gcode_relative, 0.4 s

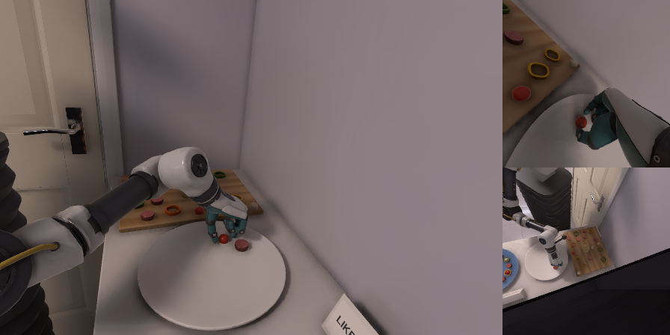R 405 -413 22, 0 0 -100, 87 -50 0, 18, tips 15 23 124, 15 70 126, 7 43 74, -10 41 65, -22 40 58. Base. Camera -52 -700 432, 82 43 -39, 50 -86 11

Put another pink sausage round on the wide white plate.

G91 G1 X3.2 Y2.9 Z16.9 A0.0 B-0.1 C0.7 S18.2
